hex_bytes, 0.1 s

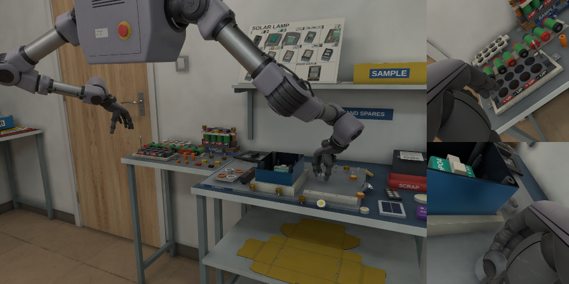R 390 409 1128, 0 100 1, -29 -1 96, 29, tips 15 24 124, 22 68 125, 5 67 126, -12 43 56, -28 40 51. L -428 273 1444, 0 100 0, -48 0 -88, 96, tips 15 12 123, 26 -105 124, 5 -106 125, -16 -106 122, -40 -102 103. Base. Camera 451, -1 23 97, 100 3 0

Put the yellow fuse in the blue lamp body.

7FD7FE80C800800800D94800800800800800800800800800800800800800800800800800800800800800000800800800800800800800800800800800800800800800800800800
